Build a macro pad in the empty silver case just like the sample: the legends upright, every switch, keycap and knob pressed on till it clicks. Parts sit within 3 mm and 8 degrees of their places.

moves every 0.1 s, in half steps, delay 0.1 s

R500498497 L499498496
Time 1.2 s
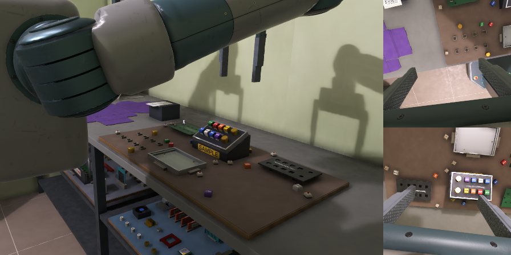C516 R535526482500600500444500583128e550472399 L439508556500600500556500417128e357449535

B498505502
B494517507
B489532512
R487496504 B485541516
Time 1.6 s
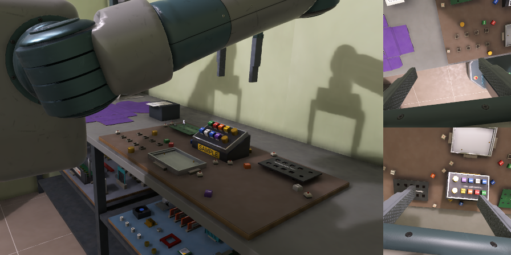C516 R529527488499600500443499582128e544472406 L432507559499600500558501418128e348449539

B485541517
B488533514
B493518507
hold
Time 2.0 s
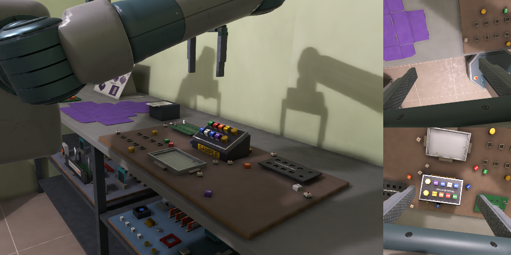C516 R510526503501600499439501579128e532472420 L410509571501600499561499421128e331449545

hold
hold
hold
L485502508
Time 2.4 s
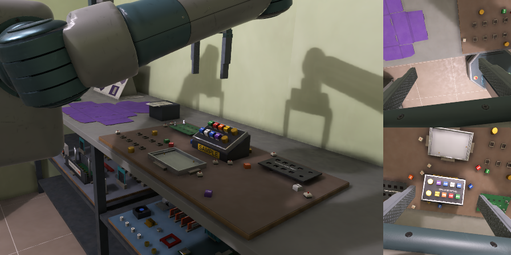C516 R513527500499600500440500580128e532472419 L413508569499600500560500420128e331449544

hold
hold
hold
hold
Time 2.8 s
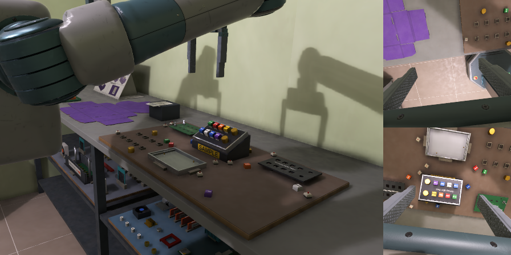C516 R512526501500600500439500580128e532472420 L412508570500600500561500421128e331449544

hold
hold
hold
hold
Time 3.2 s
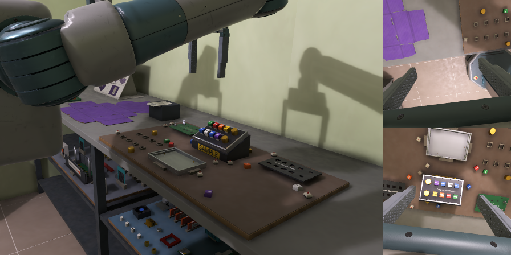C516 R512526502500600500439500580128e532472420 L412508570500600500561500420128e331449544

L499498496
L494500497500498500500
L487502498500496500500
L480504499499494499500
